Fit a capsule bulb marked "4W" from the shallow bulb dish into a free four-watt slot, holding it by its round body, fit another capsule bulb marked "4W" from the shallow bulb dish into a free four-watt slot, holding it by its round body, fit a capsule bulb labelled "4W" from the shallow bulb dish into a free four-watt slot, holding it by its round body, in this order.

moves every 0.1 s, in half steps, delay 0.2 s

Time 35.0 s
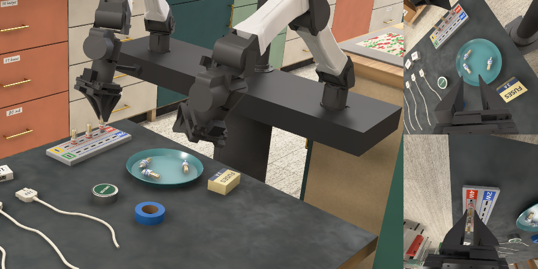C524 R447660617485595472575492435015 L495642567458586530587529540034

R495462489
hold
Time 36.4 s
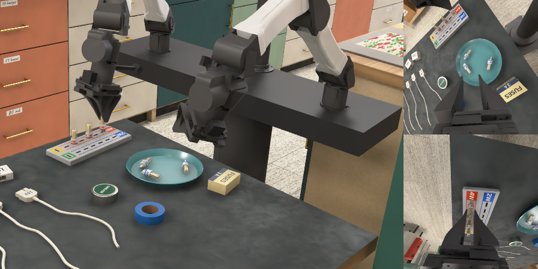C524 R447660618487596475575494434015 L495642567458586530587529540034

R498512494
R498518497502500499500
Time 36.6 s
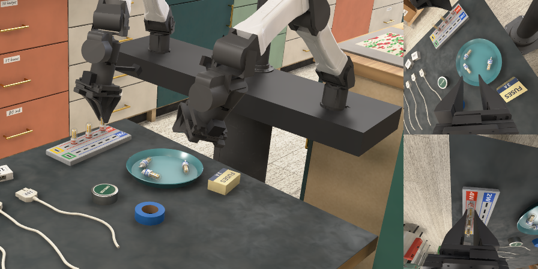C524 R447661618487596476575494434015 L495642567458586530587529540034

R498520497
hold
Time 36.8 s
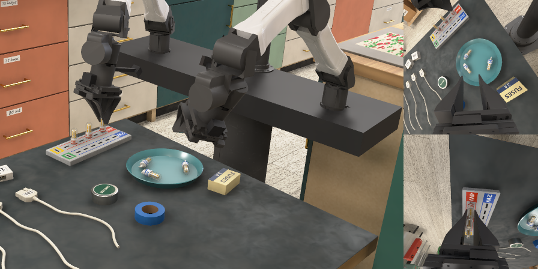C524 R447661618487596476575494434015 L495642567458586530587529540034

R498514497
hold
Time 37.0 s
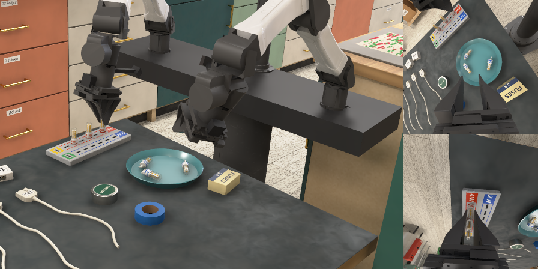C524 R447662618487596476575494434015 L495642567458586530587529540034

hold
R499516498502500499517
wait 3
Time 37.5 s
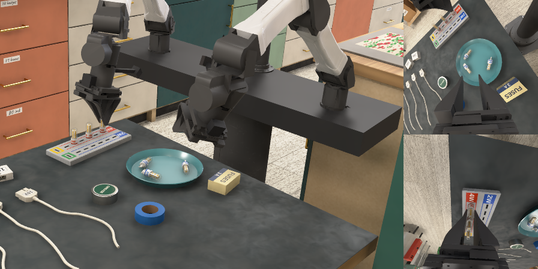C524 R447662618487596476575494434021 L495642567458586530587529540034

R498490494
R497460492498500501500
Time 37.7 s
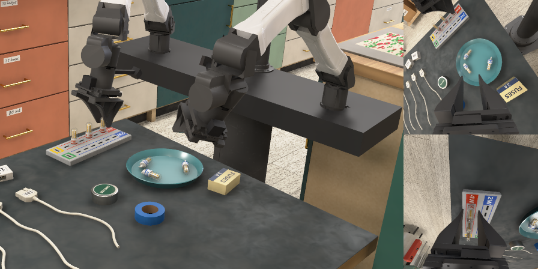C524 R447663618487597477575494434032 L495642567458586530587529540034

R495428493
R495398496
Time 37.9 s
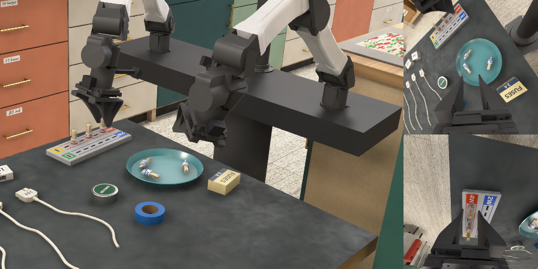C524 R447662618487597477575494434032 L495642567458586530587529540034

R498384494
R497390492
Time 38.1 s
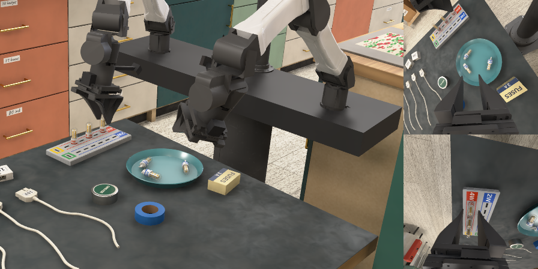C524 R447659618487597478575495434032 L495642567458586530587529540034

R495416496
R498450497
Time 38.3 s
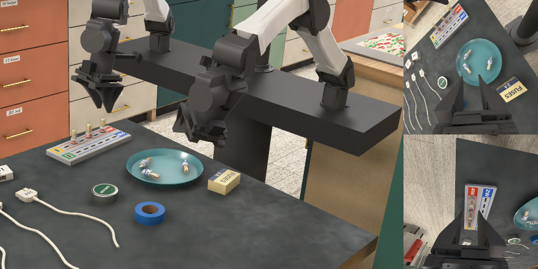C524 R447648618488597479575495434032 L495642567458586530587529540034

hold
hold
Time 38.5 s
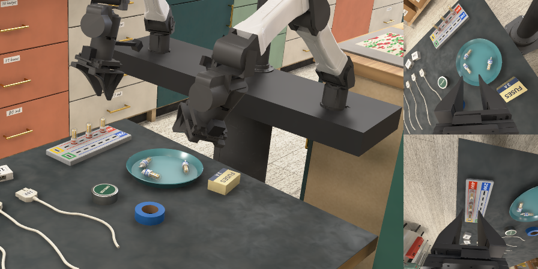C524 R447643618487597478575495434032 L495642567458586530587529540034

hold
hold
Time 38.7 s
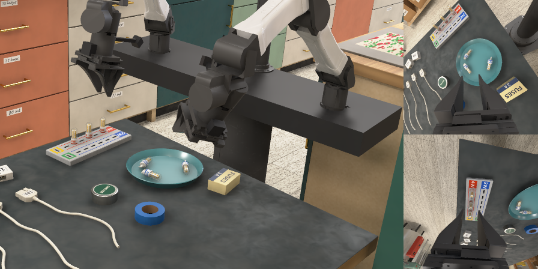C524 R447642618487597478575495434032 L495642567458586530587529540034

hold
hold
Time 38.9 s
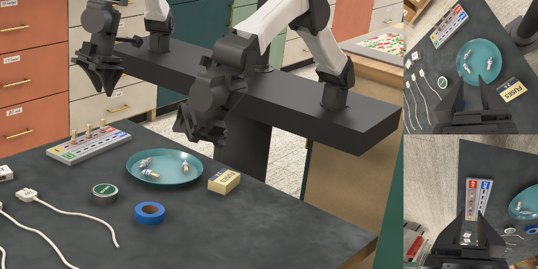C524 R447642618487597478575495434032 L495642567458586530587529540034

hold
hold
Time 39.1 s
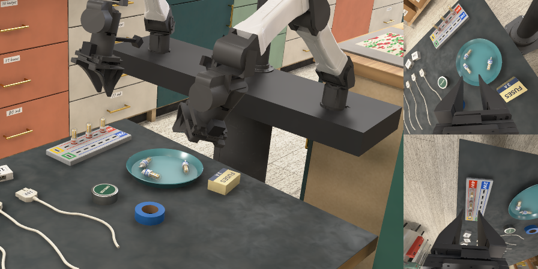C524 R447642618487597478575495434032 L495641567458586530587529540034

hold
hold
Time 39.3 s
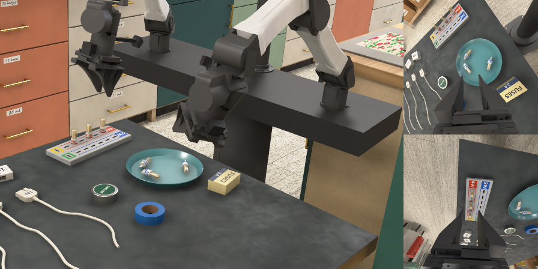C524 R447642618487597478575495434032 L495641567458586530587529540034

done
